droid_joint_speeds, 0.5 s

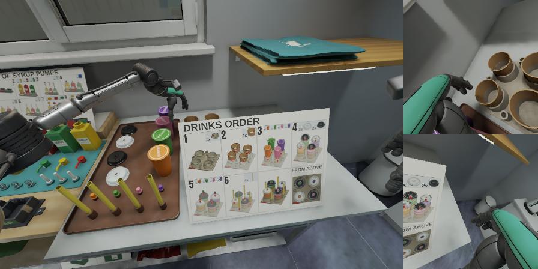R joints 77 77 -48 136 64 -102 76, 426 -284 235, 0 0 -100, 89 -46 0, 96, tips 15 -12 123, 21 106 124, 4 106 125, -13 107 122, -28 104 102. L joints 87 54 -73 82 72 -60 15, 654 284 150, 2 1 -100, -97 23 -2, 90, tips 15 6 124, 24 -100 125, 6 -99 126, -10 -41 66, -22 -39 59. Torso joints 223. Base. Camera 152 24 482, 73 23 -64, 27 -96 -4

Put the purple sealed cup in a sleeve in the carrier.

[-0.01, 0.00, 0.00, 0.00, 0.00, 0.01, 0.00, 0.00, 0.000, 0.000, 0.000, 0.000, 0.000, 0.000, 0.000, 0.000, 0.000, 0.000, 0.000, 0.000, 0.000, 0.000, 0.000, 0.07, -0.32, 0.04, -1.06, 0.30, 0.07, -0.71, 0.07, 0.000, 0.000, 0.000, 0.000, 0.000, 0.000, 0.000, 0.000, 0.000, 0.000, 0.000, 0.000, 0.000, 0.000, 0.000, 0.002, 0.000, 0.000, 0.000]
